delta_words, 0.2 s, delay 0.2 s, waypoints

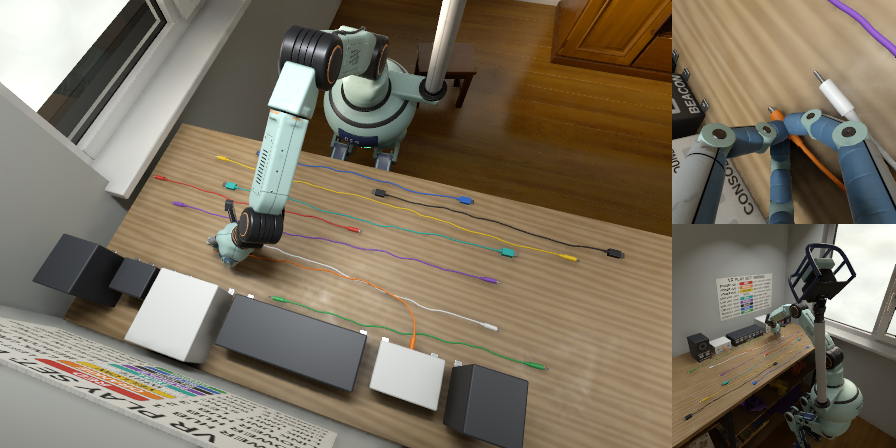R -349 852 319, -62 78 9, 78 62 -11, 0, tips 0 -4 141, 10 3 144, -10 1 144. Base. Camera 1649, -5 91 41, 100 6 0

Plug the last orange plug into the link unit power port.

R up 14 tipaway 0 open 23t500516488i470486475m531486474 B500500500
